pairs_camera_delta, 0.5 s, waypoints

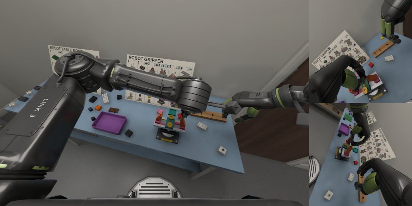R 304 55 431, 1 65 76, -77 -48 42, 25, tips 15 27 124, 24 67 125, 7 67 125, -10 40 66, -22 39 59. L 128 40 460, -2 65 76, -28 72 -63, 10, tips 16 -34 123, 23 -55 124, 5 -62 126, -11 -43 56, -22 -42 51. Base. Head 0 49. Camera 1403, 0 -66 -75

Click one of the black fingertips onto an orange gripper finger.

R: position x=-1 y=+0 z=+0 grip=-1 thumb thumb_x=+0 thumb_y=+0 thumb_z=+0 index index_x=+0 index_y=+0 index_z=+0 middle middle_x=+0 middle_y=+0 middle_z=+0 ring ring_x=+0 ring_y=+0 ring_z=+0 little little_x=+0 little_y=+0 little_z=+0 | L: position x=-1 y=+5 z=+6 rotation rx=+0.0 ry=+0.2 rz=-0.2 grip=-9 thumb thumb_x=-2 thumb_y=-13 thumb_z=-4 index index_x=+0 index_y=+2 index_z=+0 middle middle_x=+0 middle_y=+12 middle_z=-5 ring ring_x=+0 ring_y=+0 ring_z=+0 little little_x=+0 little_y=+0 little_z=+0 | base forward=+0 left=+0 turn_left=+0.0 | head pan=-0.1 tilt=-0.1
